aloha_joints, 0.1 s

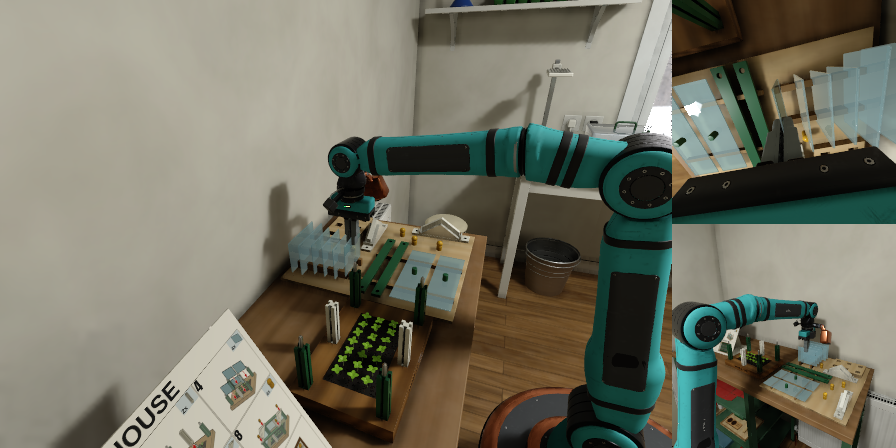R joints 11 4 95 0 81 84, 689 -120 113, 0 0 -100, 100 -8 0, 3. Camera 423 697 620, 31 -83 -47, -94 -33 -4
[0.191, 0.071, 1.654, 0.004, 1.414, 1.460, 0.02]

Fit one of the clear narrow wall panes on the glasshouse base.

[0.192, 0.069, 1.566, 0.004, 1.505, 1.460, 0.00]
